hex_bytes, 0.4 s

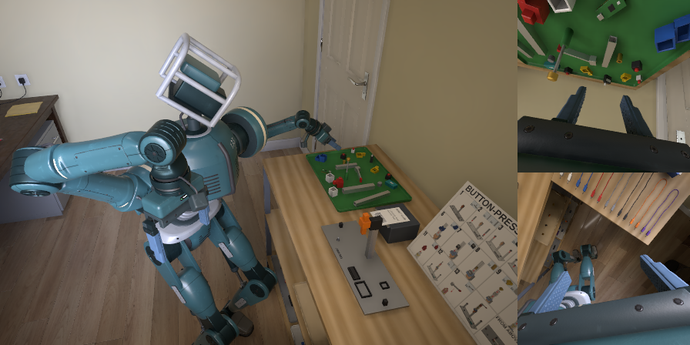R -166 480 501, 0 100 0, -57 0 -82, 110. L 314 778 1368, 74 66 12, -16 0 99, 55. Base. Camera 916, -2 56 83, 100 4 0

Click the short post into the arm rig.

800800800800800800000AC67FAA72800800800B3E800800800
